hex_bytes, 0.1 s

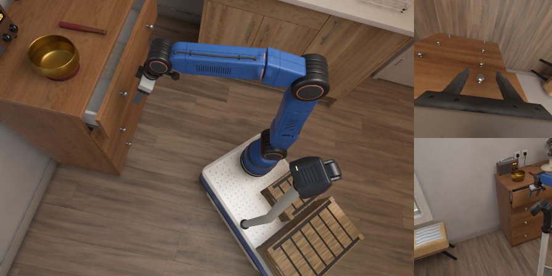R -152 920 574, -36 93 6, -17 0 -99, 79. Camera 1798, 13 91 38, 99 -14 0

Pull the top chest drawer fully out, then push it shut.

7997F38A68137E97F9933
